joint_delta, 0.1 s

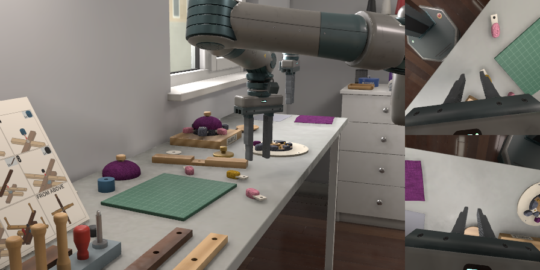R joints 101 55 -104 84 -83 86 -164, 654 -448 931, 0 0 -100, -20 98 0, 27. L joints 102 48 -113 134 -95 74 -123, 441 218 871, 1 0 -100, 48 88 0, 44. Torso joints 655. Base. Camera -184 1384 1195, 56 -80 -20, -82 -57 -1

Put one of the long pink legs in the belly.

R502500500500500502500500 L523624473546490521442500 T498 B500500500
